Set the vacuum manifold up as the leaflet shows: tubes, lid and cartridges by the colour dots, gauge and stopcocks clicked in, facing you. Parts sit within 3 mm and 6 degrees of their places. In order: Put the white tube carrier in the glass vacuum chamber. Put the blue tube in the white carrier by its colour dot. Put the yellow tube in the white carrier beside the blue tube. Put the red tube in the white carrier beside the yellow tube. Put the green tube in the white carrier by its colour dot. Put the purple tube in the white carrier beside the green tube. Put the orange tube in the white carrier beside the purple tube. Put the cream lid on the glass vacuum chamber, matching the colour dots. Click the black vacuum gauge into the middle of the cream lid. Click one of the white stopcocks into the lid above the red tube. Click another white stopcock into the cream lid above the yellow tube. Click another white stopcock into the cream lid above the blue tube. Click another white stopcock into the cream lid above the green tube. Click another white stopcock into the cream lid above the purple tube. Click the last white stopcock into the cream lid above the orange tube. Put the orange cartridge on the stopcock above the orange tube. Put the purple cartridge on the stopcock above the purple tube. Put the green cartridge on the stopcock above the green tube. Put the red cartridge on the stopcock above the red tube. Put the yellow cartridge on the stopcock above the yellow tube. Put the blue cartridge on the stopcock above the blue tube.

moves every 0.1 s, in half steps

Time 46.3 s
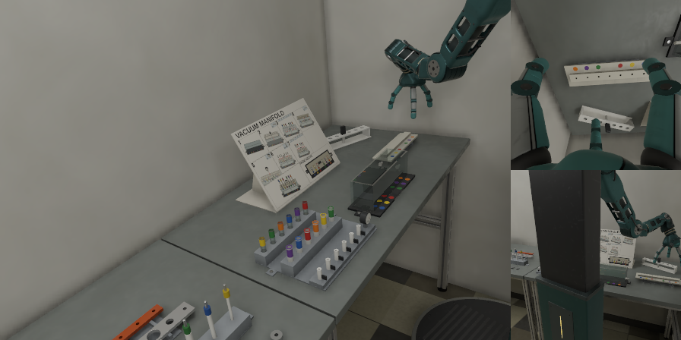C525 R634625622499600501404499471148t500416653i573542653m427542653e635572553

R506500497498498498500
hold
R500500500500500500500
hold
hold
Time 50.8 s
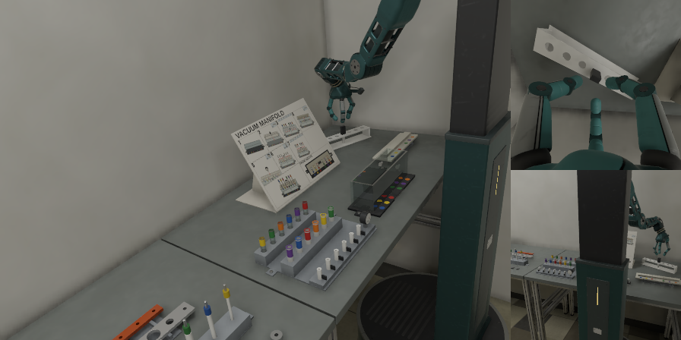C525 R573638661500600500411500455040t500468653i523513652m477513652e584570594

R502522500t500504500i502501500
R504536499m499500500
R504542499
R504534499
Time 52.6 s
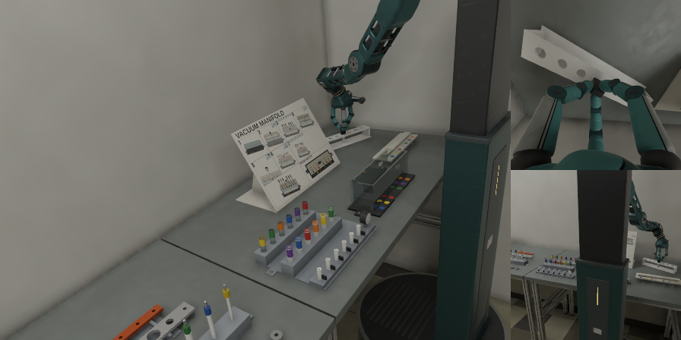C525 R574648661500600500411500455013t500486653i513508653m487507653e584568596

Rt500511493i486492491m515491490
Rt500507496i490494494m510494494
Rt500507497m511494494
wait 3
R500488500500496500500
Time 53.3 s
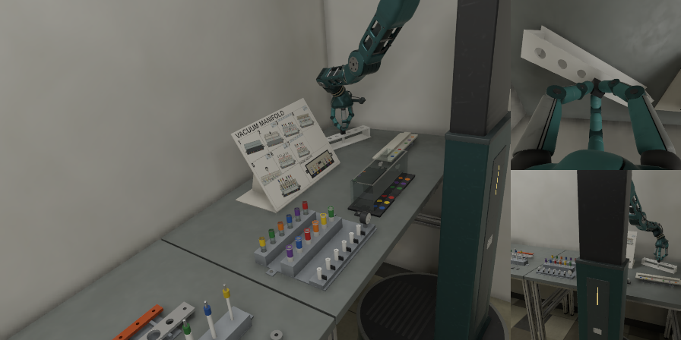C525 R574648661500600500411500455010t500487652i512507652m488507652e584568596

R500476500500490500500
R500456500500484500500
R500438500500476500500
R500424500500470500500t500509496i488493493m512493493
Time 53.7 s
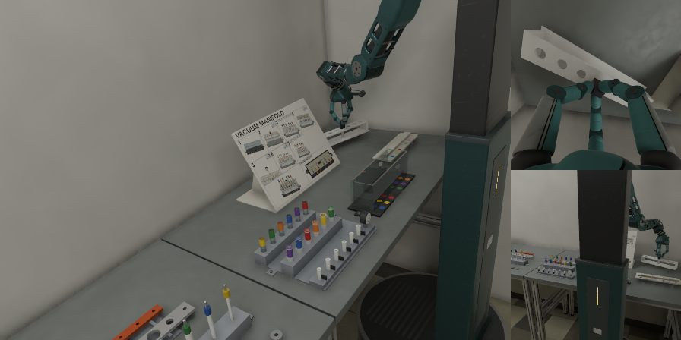C525 R574639661500600500416500445010t500487652i512507652m488507652e586572592

R500418498500468500500t500510495i487492492m514492492
R500416500500466500500t500511494i485492491m516491490
R500416500500466500500
R500422500498468500500
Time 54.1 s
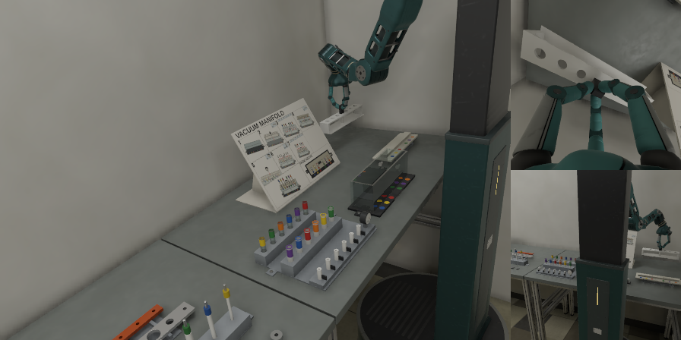C525 R574621661500600501432501426010t500488651i512507651m489507652e588575588

R500432500498472500500
R500448502500480500500
R500468500500488500500
R500484500
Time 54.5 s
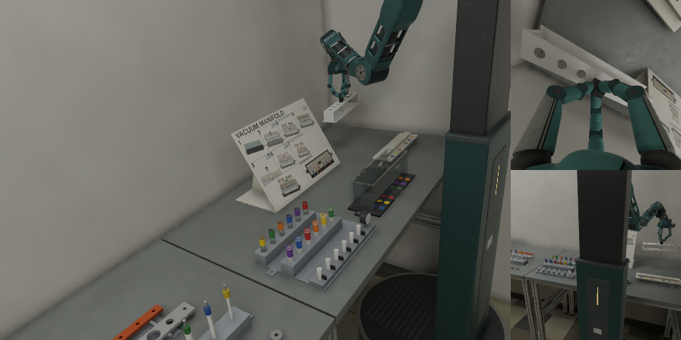C525 R574610661500600500445500417010t500488651i512507651m489507652e588575589

hold
hold
hold
B498500500
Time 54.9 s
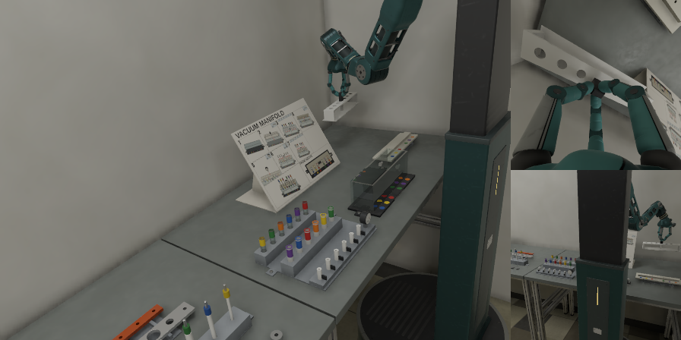C525 R574610661500600500445500416010t500488651i512507651m489507652e588575589

B491500502
B481500506
B470500509
B461500511
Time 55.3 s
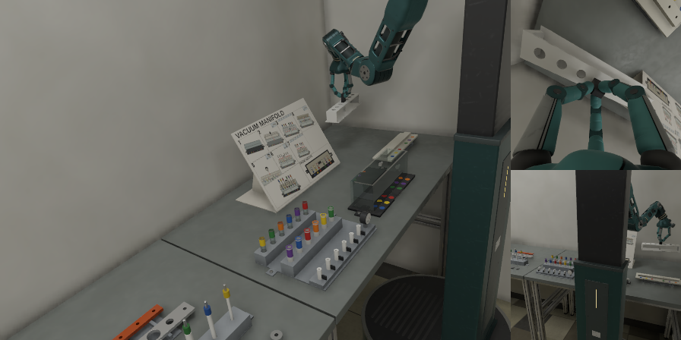C525 R576610656500600500446500416010t500488651i512507651m489507652e592575584

B452499513
R505496495 B446499516
B440499517
B435499518
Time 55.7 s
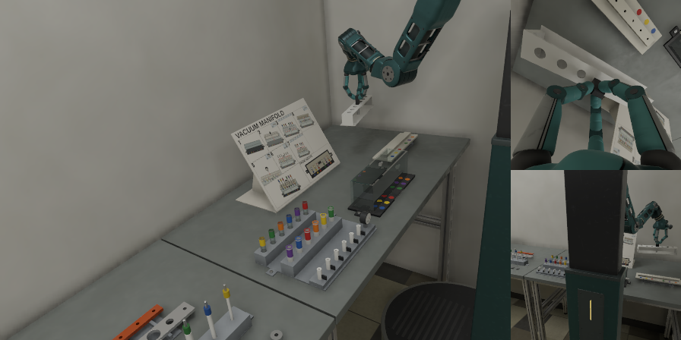C525 R588610638500600500450500413009t500488651i512507651m489507652e607575567

B432499519
B430499520
Rt500510495i485492491m516492491 B431499520
B432499520
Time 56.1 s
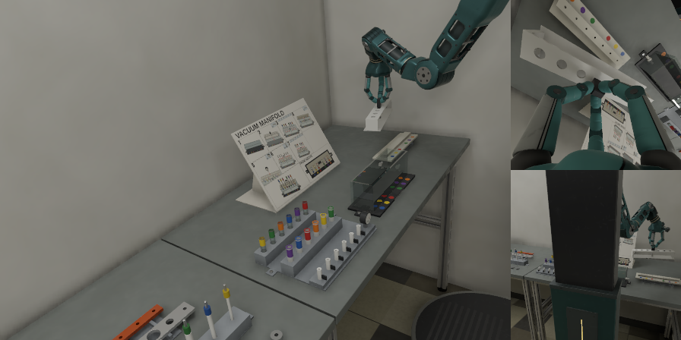C525 R604610617500600500455500411010t500488651i512507651m489507652e627575547

R498500500 B436499518
B440499517
R498500502 B446499515
B454499513
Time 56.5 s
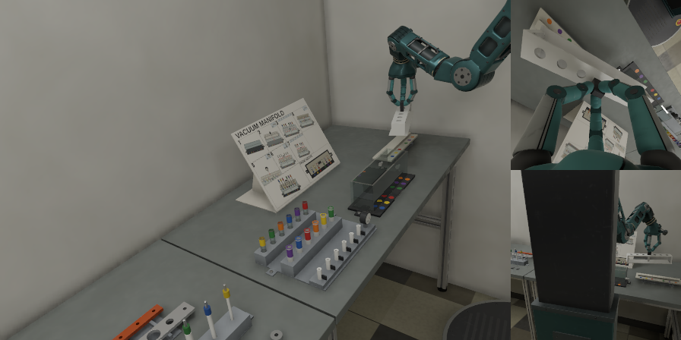C525 R619610598500600500460500408010t500488652i512507651m489507652e645575530

Ri485492491m516492491 B462499510
Ri485492491m516492491 B472500507
Ri485492491m516492491 B482500504
Ri485492491m516492491
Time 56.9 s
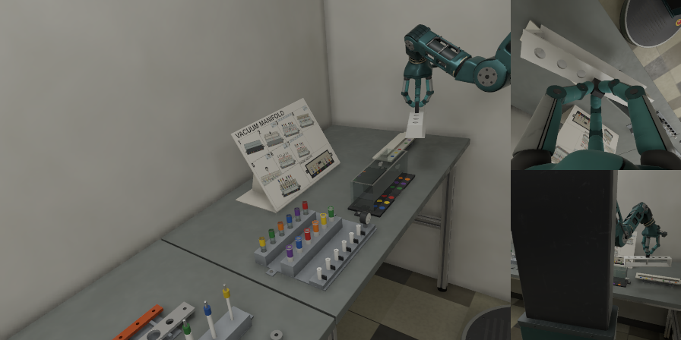C525 R628609589500600500462500408010t500488652i512507651m489507652e655575522

Ri485492491m516492491 B499500509
Ri485492491m516492491 B500500524
R496500499i485492491m516492491 B500500542
Ri485492491m516492491 B500500556
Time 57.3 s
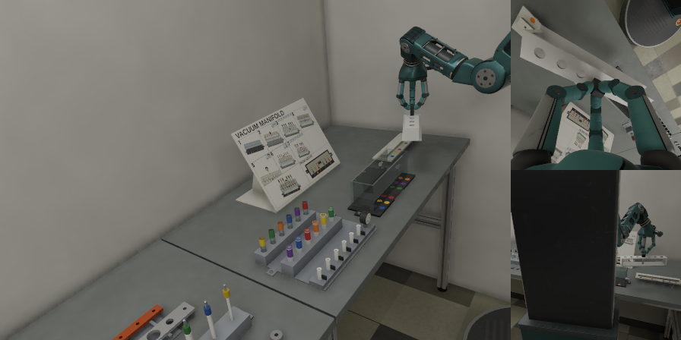C525 R620610585500600500468500405010t500488652i512507651m489507652e652575519

R499496494i485492491m516493491 B500500565
R499498496500498500500i485492491m516493491 B500500568
Ri485492491m516493491 B500500565
Ri485492491m516493491 B500500556
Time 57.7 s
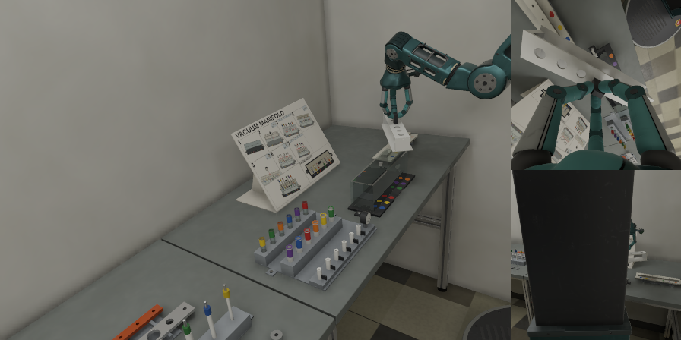C525 R601610569500600500485500401010t500488652i512507651m489507652e644575509

R500500502i485492491m516493490 B500500544
Ri484492491m516493490 B500500528
R502498502i484492491m516493491
R503498504i484492491m516493491
